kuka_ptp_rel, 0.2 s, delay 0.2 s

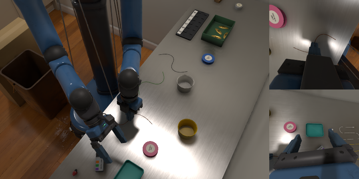R joints -28 29 81 9 -66 142, 659 132 129, 54 45 -71, 82 -48 31, 94. L joints -4 5 112 1 -108 -32, 481 186 42, 16 -3 -99, -59 -81 -7, 1. Torso joints 705. Camera 984 218 968, -57 -1 -82, 4 100 -3

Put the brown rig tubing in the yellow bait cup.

R: PTP_REL {A1 0.00, A2 -0.03, A3 0.07, A4 0.00, A5 -0.03, A6 0.01}
L: PTP_REL {A1 1.21, A2 -1.58, A3 6.57, A4 0.63, A5 1.60, A6 2.42}
L: GRIP(0.0)
